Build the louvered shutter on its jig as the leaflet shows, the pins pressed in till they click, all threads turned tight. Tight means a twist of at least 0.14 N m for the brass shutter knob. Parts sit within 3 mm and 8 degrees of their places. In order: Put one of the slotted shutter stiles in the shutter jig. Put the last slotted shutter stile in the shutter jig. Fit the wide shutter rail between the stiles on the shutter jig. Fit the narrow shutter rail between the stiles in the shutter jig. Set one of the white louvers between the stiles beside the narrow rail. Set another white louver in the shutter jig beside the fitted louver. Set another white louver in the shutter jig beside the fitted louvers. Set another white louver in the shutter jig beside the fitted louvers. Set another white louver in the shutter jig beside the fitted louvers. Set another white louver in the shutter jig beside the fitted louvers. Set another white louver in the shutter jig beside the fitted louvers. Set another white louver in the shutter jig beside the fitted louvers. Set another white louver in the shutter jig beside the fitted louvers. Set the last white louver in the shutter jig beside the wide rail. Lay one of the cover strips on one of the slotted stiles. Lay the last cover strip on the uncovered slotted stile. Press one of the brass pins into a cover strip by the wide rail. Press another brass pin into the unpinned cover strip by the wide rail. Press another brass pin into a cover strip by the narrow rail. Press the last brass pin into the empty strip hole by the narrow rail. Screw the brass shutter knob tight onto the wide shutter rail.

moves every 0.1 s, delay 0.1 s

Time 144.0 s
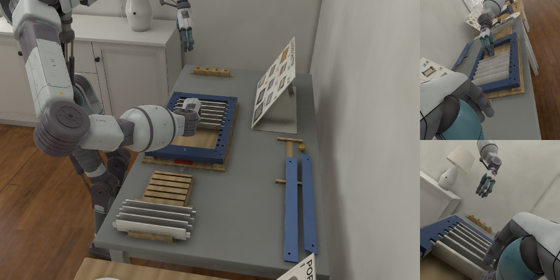C536 R485710579511585551514448584011t521543653i530574653m506575654e406638457 L472681703501600500470500595050t522477653i529407655m506407654e390564779

R491483459497500501500m500500501e478472480
R489487445495500501500e472469479
R487492437492500502500e469467479
R486495436489500503500e471466482
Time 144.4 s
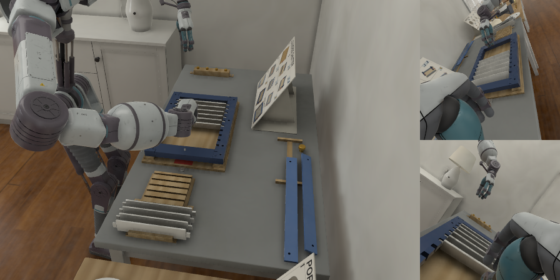C536 R481704560511588546515453587012t521542653i530574654m506575655e397627449 L472681703501600500470500595050t522477653i529407655m506407654e390564779

R486498436487500503500e473468485
R487498435486499503500e474470487
R487501435486499504500e475474489
R487500435486500504500e476476491
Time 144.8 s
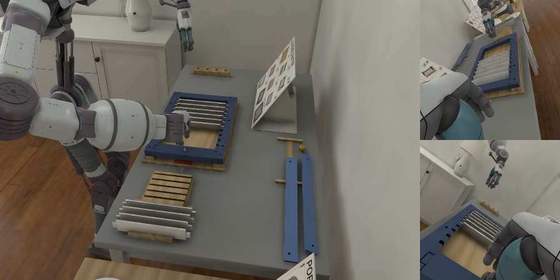C536 R475703533508595530516469594012t521542653i530574654m506575655e384614442 L472681703500600500470500595050t522477653i529407655m506407654e390565779

R487500435486500503500e476478493
R487500435486500503500e477481495
R487500435486500503500e479483496
R487501435486500504500
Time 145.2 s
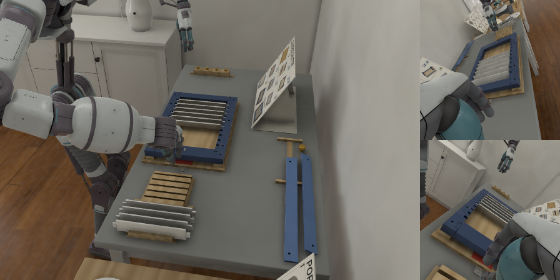C536 R469703506504599512517488598012t521542653i530574654m506575655e374605439 L472681702501600500470500595050t522477653i529407655m506407654e390564779

R486504435487500504500
R488504435489500502500
R488508442493500502500
R490511451496500501500
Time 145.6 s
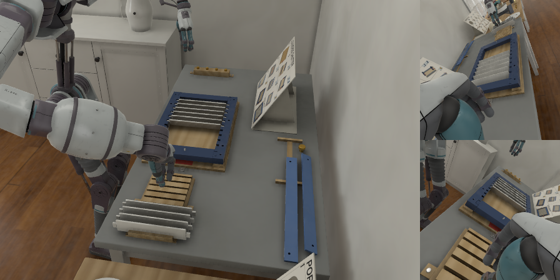C536 R463704479500600496518504598012t521542653i530574654m506575655e366599438 L472681703501600500470500595050t522477653i529407655m506407654e390564779

R494517469
R497522486
R500525497499499501500
R501523500
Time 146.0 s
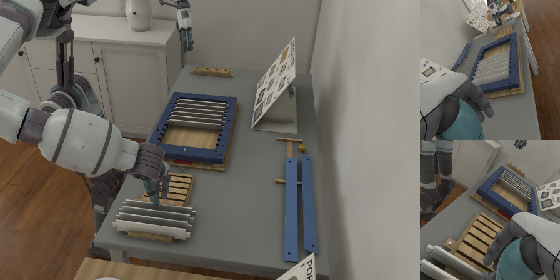C536 R460711468499600494518506598012t521542653i530574654m506575655e364600438 L472681703501600500470500595050t522477653i529407655m506407654e390564779

R500515501
R500506500
hold
hold
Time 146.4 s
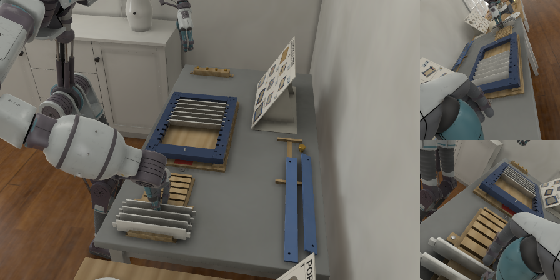C536 R460717468499600494517506598012t521542653i530574654m506575655e367602439 L472681703501600500470500595050t522477653i529407655m506407654e390564779

hold
hold
Rt501503500i500497500m500496499
Rt501504500i500496500m500494499
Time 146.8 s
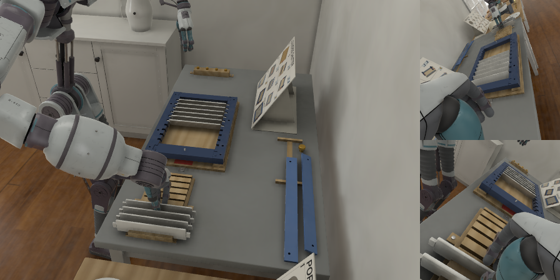C536 R460717468499600494517507598012t521542653i530574654m506575655e367603439 L472681703501600500470500595050t522477653i529407655m506407654e390564779

Ri500495500m500495500
Rt500504500i500495500m500496500
Rt500499500i500495500m500496500
Rt500499500i500498500m500499500
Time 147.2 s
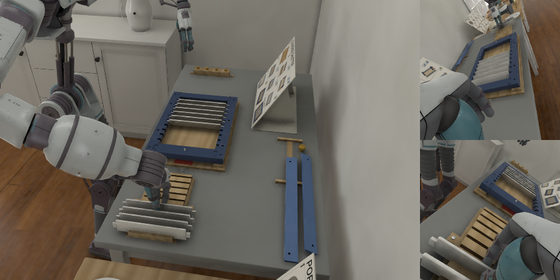C536 R460717468499600494517507598004t521545653i530569655m506569655e367603439 L472681703501600500470500595050t522477653i529407655m506407654e390564779

Rt501511496i500494497m500497498
Rt502523492i500489495m501495497
Rt503530488i499484492m501492496
Ri499483493
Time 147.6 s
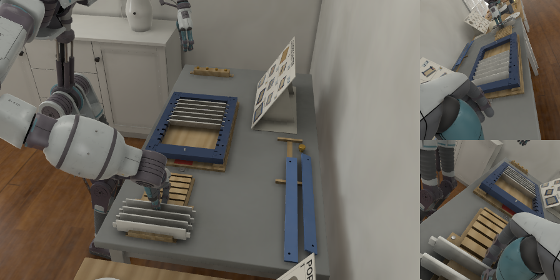C536 R460717468499600494517507598001t522547652i530567654m506568654e367603439 L472681703501600500470500595050t522477653i529407655m506407654e390564779

R500492500m500491496
R500479500
R502469508
R504468521501500499500
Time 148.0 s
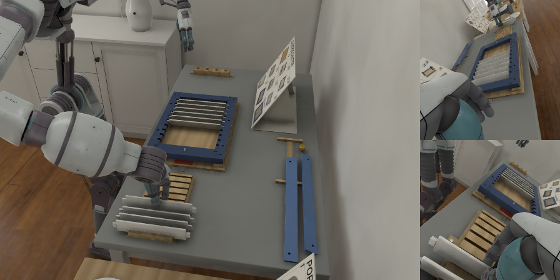C536 R460711468499600493517507598000t521547652i529567654m506568654e366601438 L472681702501600500470500595050t522477653i529407655m506407654e390564779

R508474538504500499500
R511481551507500499500e508499500
R513488559510500499500e516504501
R514493562513500498500e516507501
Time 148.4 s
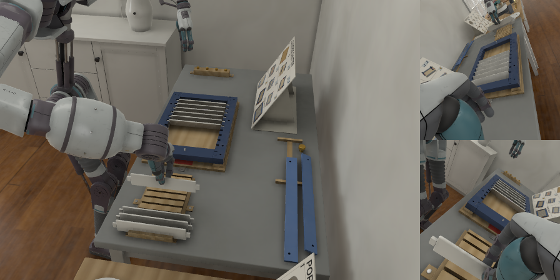C536 R464702485501600500517500599000t521547652i529567654m505568654e365599438 L472681703501600500470500595050t522477653i529407655m506407654e390565779

R513497563515500497500
R513499563515500497500
R514500562515500497500
R514501563516500497500
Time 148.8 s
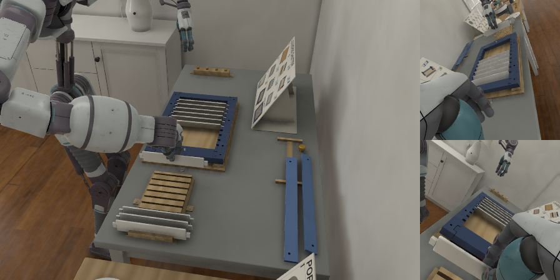C536 R470700512504598519517481597000t521547652i529567654m505568654e373604439 L472681703501600500470500595050t522477653i529407655m506407654e390564779

R514502562516500496500e525522507
R514502562515500496500e526523509
R514503563514500497500e527527511
R514503564514500497500e527532514
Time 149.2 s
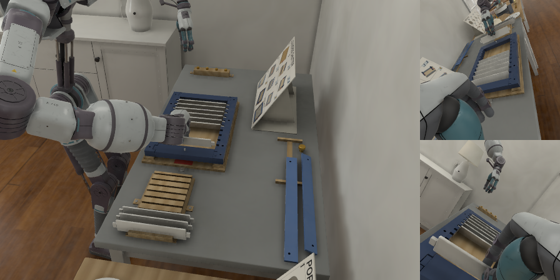C536 R475700535508593536515463592000t521547652i529567654m505568654e383612442 L472681703500600500470500595050t522477653i529407655m506407654e390564779

R512507561511500498500e528533515
R513509557508501498500e528530516
R510513546e524525516
R507516531502500499500e517520513
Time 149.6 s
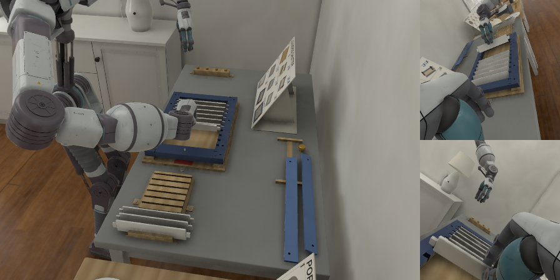C536 R482703563510586551514448584000t521547652i529567654m505568654e395625448 L472681703500600500470500595050t522477653i529407655m506407654e390564779

R504514516501500499500e509513509
R500510507
hold
hold
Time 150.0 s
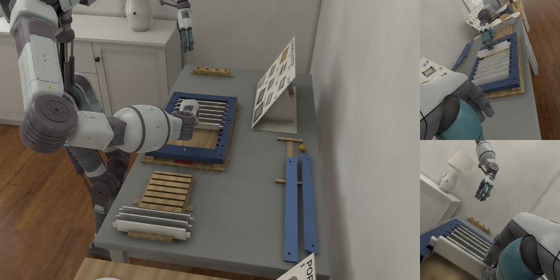C536 R483707569511585552514447584000t521547652i529567654m505568654e400631452 L472681703501600500470500595050t522477653i529407655m506407654e390565779

hold
R501500500501500500500
R501502501502500500500e497510502
R501505502e496514504
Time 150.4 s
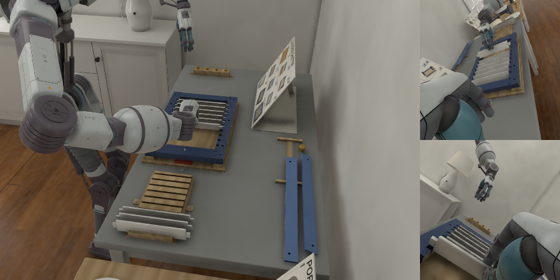C536 R483707569511584552514447583000t521547652i529567654m505568654e400631452 L472681703501600500470500595050t522477653i529407655m506407654e390565779

R500509504
R502508505501500500500
R500512507t503526490i500482492
R501513507
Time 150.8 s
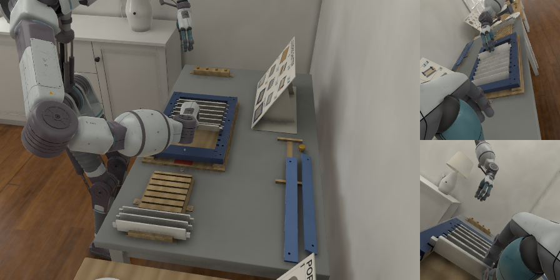C536 R484710570511584554514445583000t521547652i529567654m505568654e400636453 L472681703501600500470500595050t522477653i529407655m506407654e390564779

R501513508
R501511506
R500509505
hold
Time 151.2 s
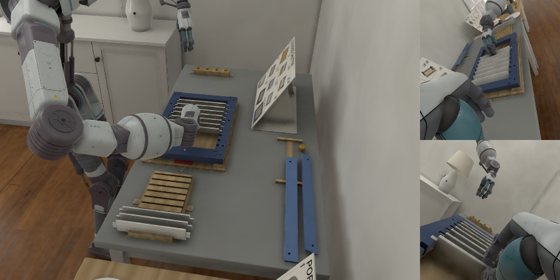C536 R484715574510584554514445582000t522547653i531567654m505568654e401640456 L472681703501600500470500595050t522477653i529407655m506407654e390565779

R500502501
R500501500499500500500
hold
hold
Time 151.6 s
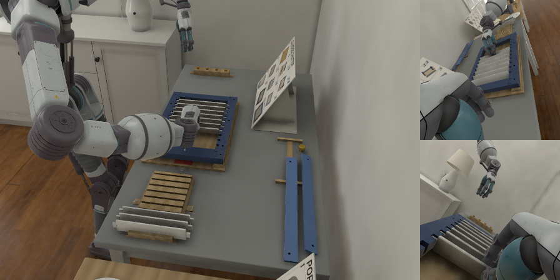C536 R484716574510584553514446583000t522547653i531567654m505568654e401641456 L472681703501600500470500595050t522477653i529407655m506407654e390565779

Rt502520492i498486494m501493496
R500500499t501507498i499495498m500498499
Rt500499500i501500500m500501500
R500499499i501500500
Rt500499500i501500500
R500497499i500501500m500501500
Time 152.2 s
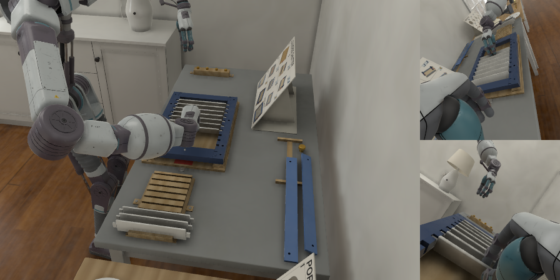C536 R484716574510584553514446583003t522545653i531569655m505570655e401640456 L472681703501600500470500595050t522477653i529407655m506407654e390565779

R499489494t500498500i500503500m500503500
R498480488t500496499i500504499m500504499
R497476481m500503500e490480487
R495478473499500500500t500498500i499502500m500502500e487477485
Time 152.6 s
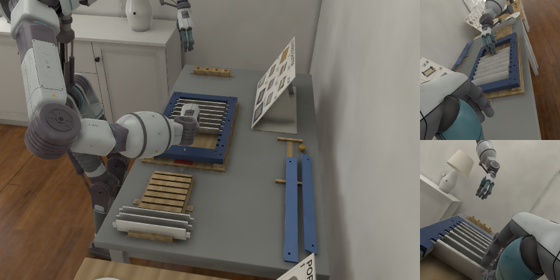C536 R484712572510584553514446583008t522544653i531572655m505572654e400638454 L472681703501600500470500595050t522477653i529407655m506407654e390564779

R492482459497500501500e479474483
R489487446495500501500t500500501i499501500e473470481
R487491438492500502500e472467482
R485496436489500503500e473467484
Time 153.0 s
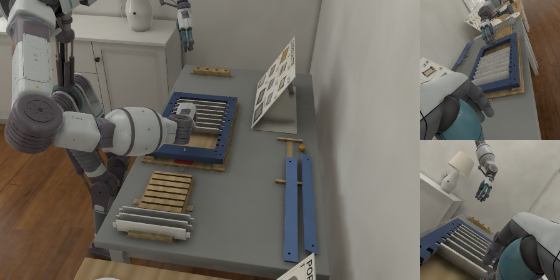C536 R481704556510586550514449585012t522541653i530574654m505574654e391627447 L472681703501600500470500595050t522477653i529407655m506407654e390564779

R487497436486500503500e475468486
R487499436485500503500e476470489
R487500437485499503500e477474491
R487499436486500503500e477476493
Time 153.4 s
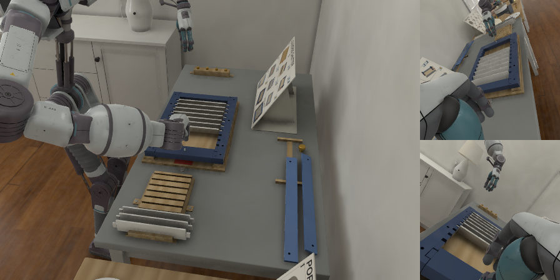C536 R474703529507594534516465592012t522541653i530574654m505574654e380614441 L472681703500600500470500595050t522477653i529407655m506407654e390565779

R486501436485500503500e479479494
R487499435485500503500
R487500436485500503500
R488501436486500503500
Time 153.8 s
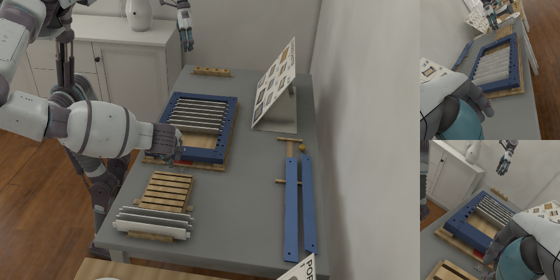C536 R468703502504599515517485597012t522541653i530574654m505574654e370604439 L472681703501600500470500595050t522477653i529407655m506407654e390565779

R488503435487500503500
R487505437489500502500
R488508443492500501500
R491511452495500501500
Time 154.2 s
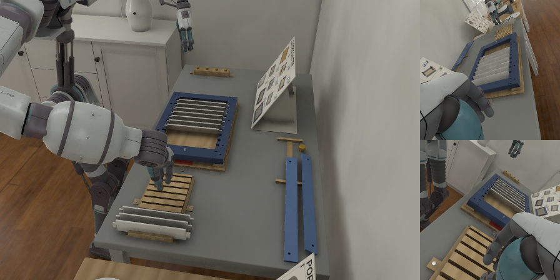C536 R462704475500600498518502598012t522541653i530574654m505574654e363600438 L472681703501600500470500595050t522477653i529407655m506407654e390564779

R495517470
R498523487
R500526497
R501524500
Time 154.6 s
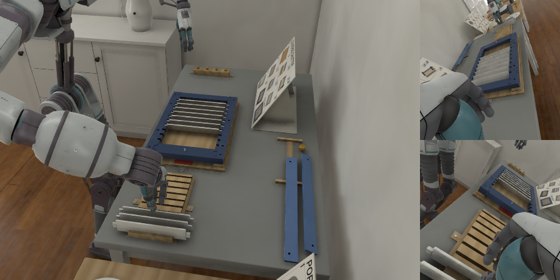C536 R459709461499600494518506598012t522541653i530574654m505574654e363600438 L472681703501600500470500595050t522477653i529407655m506407654e390564779

R500515500
hold
hold
hold
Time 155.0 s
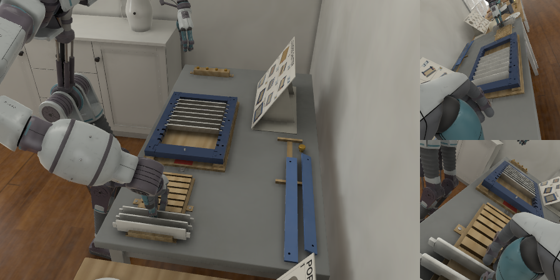C536 R459717461499600493518507598012t522541653i530574654m505574654e365603439 L472681703501600500470500595050t522477653i529407655m506407654e390564779

Rt500502500m500499500
Rt500505500i500497500m500495500
hold
Rt500504500i500496500m500495500
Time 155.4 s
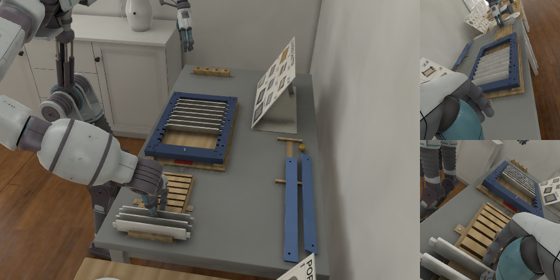C536 R459717461499600493518507598010t522543653i530574654m505573654e365603439 L472681703501600500470500595050t522477653i529407655m506407654e390564779

Ri500496500m500495500
Rt500499500m501500500
Ri500496501
Ri500496500m500501499
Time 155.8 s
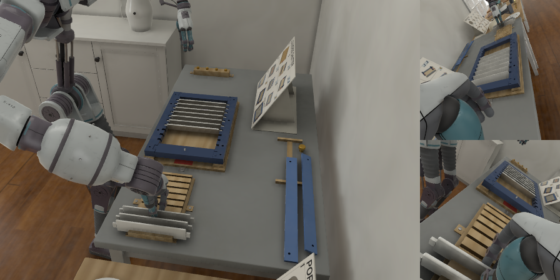C536 R459717461499600493518507598004t522545654i530569654m505569655e365603439 L472681703501600500470500595050t522477653i529407655m506407654e390564779

Rt500502500i499500500m500499500
Rt501513496i499494497m500495498
Rt502524492i499488495m500492497
Rt503530488i499482492m500490496
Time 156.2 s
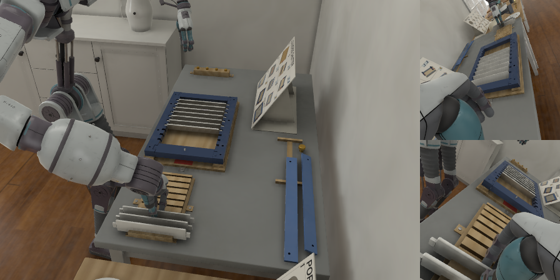C536 R459717461499600493518507598003t522545653i530568655m506569654e365603439 L472681703501600500470500595050t522477653i529407655m506407654e390564779

R500498500t503528489
R500487500i500481492m501489495
R501474503
R504467514501500500500
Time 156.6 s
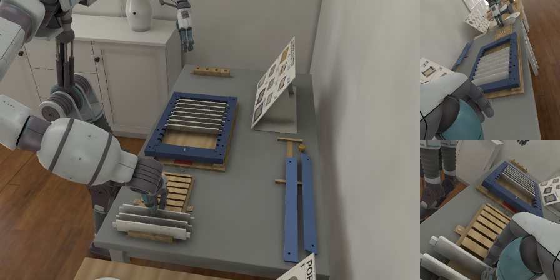C536 R459715461499600493518507598000t521547653i529567654m505568655e364602439 L472681703501600500470500595050t522477653i529407655m506407654e390564779

R506469529503500500500
R509476544506500499500e503496500
R512484555508500498500e508500500
R514490561511500498500e514507501
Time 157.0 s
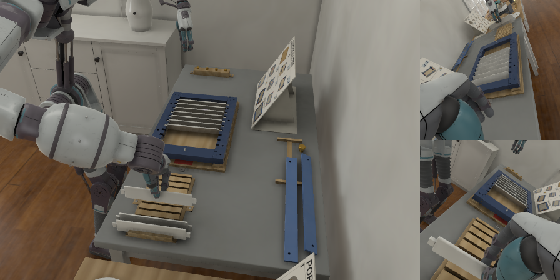C536 R461704469500600496518504598000t522547653i532567654m506568655e362599438 L472681703501600500470500595050t522477653i529407655m506407654e390565779

R513497562514500498500e516511501
R514497561516500497500
R512500562516499497500
R513500562515500497500
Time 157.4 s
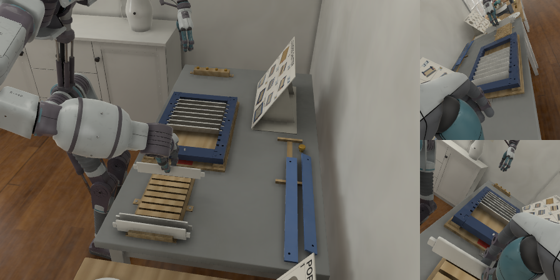C536 R467700494503599511518488598000t522547653i532567654m506568655e368602439 L472681703501600500470500595050t522477653i529407655m506407654e390565779

R514501562515500497500
R514502563515500497500e524523507
R514503563515500497500e525525508
R513503562514500497500e525527510
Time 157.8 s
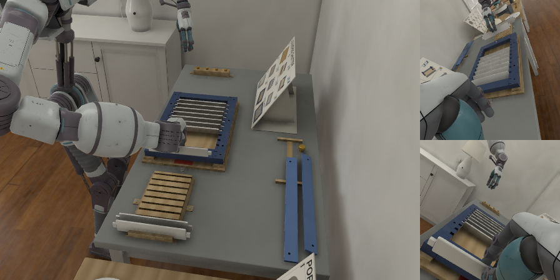C536 R473700524507594534516465592000t522547653i532567654m506568655e377611441 L472681703501600500470500595050t522477653i529407655m506407654e390564779

R512506562513500497500e526531512
R513506559510500497500e526529514
R511511553506500498500e525528515
R509513538503501499500e519522513
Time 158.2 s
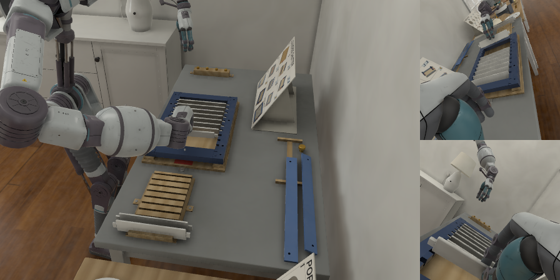C536 R479702549510586549514450585000t522547653i532567654m506568655e389622445 L472681703500600500470500595050t522477653i529407655m506407654e390564779

R504517523e513517509
R502512510
hold
hold
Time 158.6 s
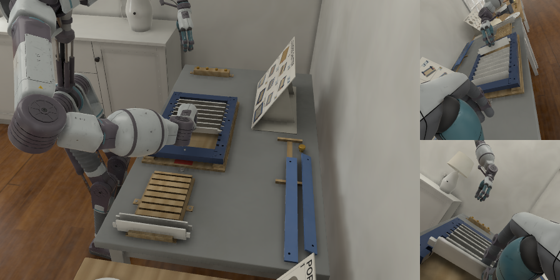C536 R482706560510585552515447584000t522547653i532567654m506568655e395630449 L472681703500600500470500595050t522477653i529407655m506407654e390565779

hold
hold
hold
R500502501500501500500
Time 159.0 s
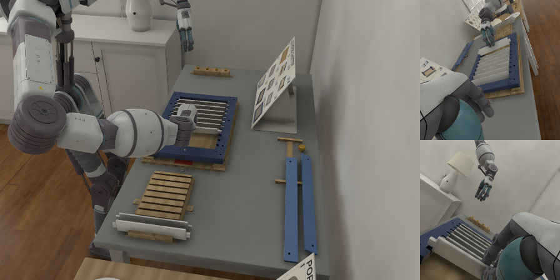C536 R482707561511585552514447584000t522547653i532567654m506568655e395630449 L472681703501600500470500595050t522477653i529407655m506407654e390564779

R500503502500503500500
R500506503
R500507504
R501510506
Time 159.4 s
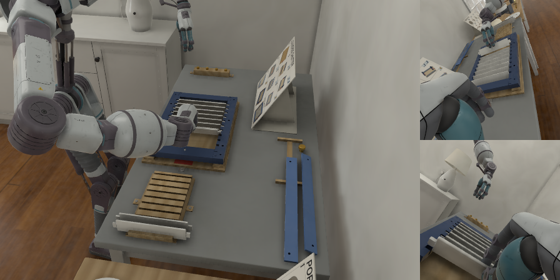C536 R482708561512585551517447583000t522547653i532567654m506568655e394630449 L472681703501600500470500595050t522477653i529407655m506407654e390564779

R502511507
R502512507
R501512507
R500511506e501511506
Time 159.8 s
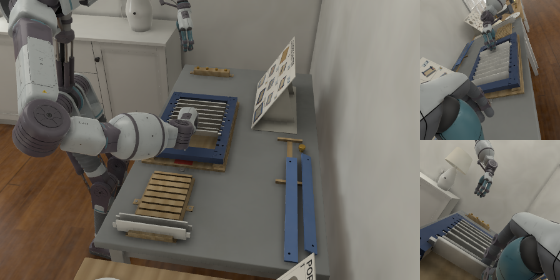C536 R482713564512585551517447583000t522547653i532567654m506568655e396634451 L472681703501600500470500595050t522477653i529407655m506407654e390564779

R500509505e499511505
R501505503e499507503
Re500503501
R500501500499500500500
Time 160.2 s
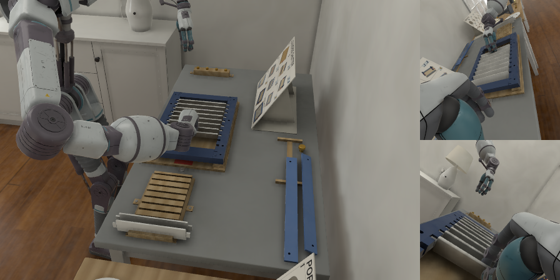C536 R483716566512585551517447583000t522547653i532567654m506568655e396638453 L472681703501600500470500595050t522477653i529407655m506407654e390564779

hold
hold
Rt503521492i497486494m501491496
R500500500t501507498i499495498m500497499
Rt500499500i501500500m500501500
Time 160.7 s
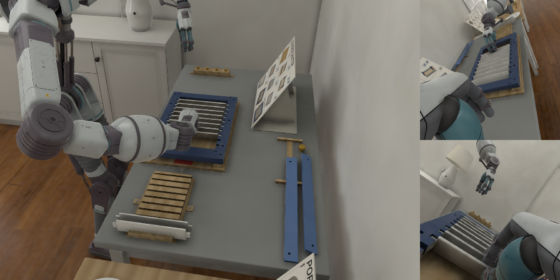C536 R483716566512585551517448584000t522547653i531567654m506568655e396637453 L472681703501600500470500595050t522477653i529407655m506407654e390564779

R500500499i501501500
R500499499i501501500m500501500
R500497498t500500499i500501500m500501500
R499489494t500498500i500502500m500503500
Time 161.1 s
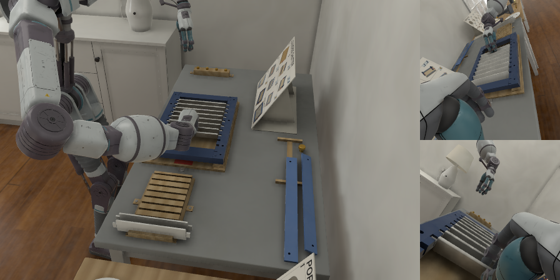C536 R483716566512585551517448584004t522545653i532569655m506570655e396637453 L472681703501600500470500595050t522477653i529407655m506407654e390564779

R498481488t500495499i499506499m500506499
R497476481t500495500m500504499
R494478474499500501500t500498500i498503500m500502500
R491483460497500501500e480474486
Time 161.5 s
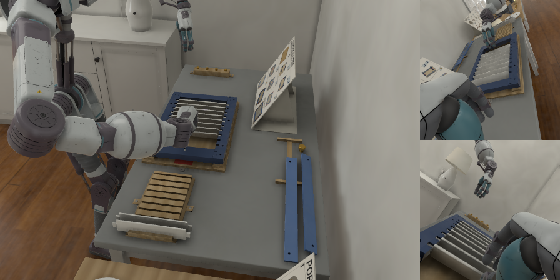C536 R482708560512585550517448584014t522540653i531574654m506575654e393633450 L472681703501600500470500595050t522477653i529407655m506407654e390564779

R489487447495499501500e476470484
R488491438492499502500t500501500e475468485
R487496437489499503500e476470487
R488497436487499503500e477470489
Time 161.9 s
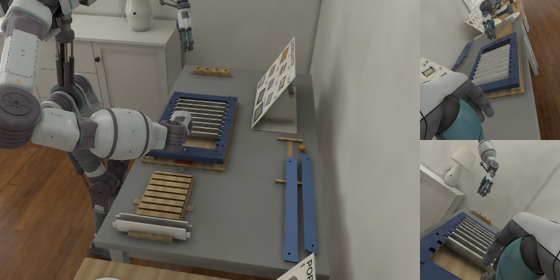C536 R477704541511589544517454587013t522541653i530574655m506575655e383621444 L472681703500600500470500595050t522477653i529407655m506407654e390565779

R486499436487499503500e478473491
R486500436486499504500e480476493
R487500436486499504500e481478494
R488500436486499503500
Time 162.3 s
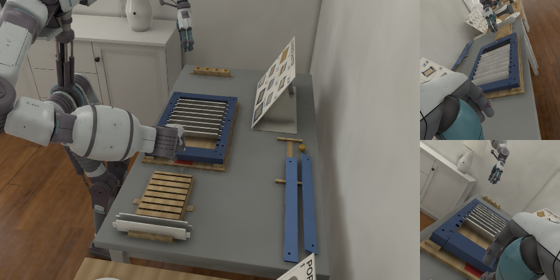C536 R470703511506596526518474595012t522541653i530574655m506575655e373610440 L472681703501600500470500595050t522477653i529407655m506407654e390565779

R487501436486500503500
R487501436486500503500
R487501435486499503500
R487503435487499503500
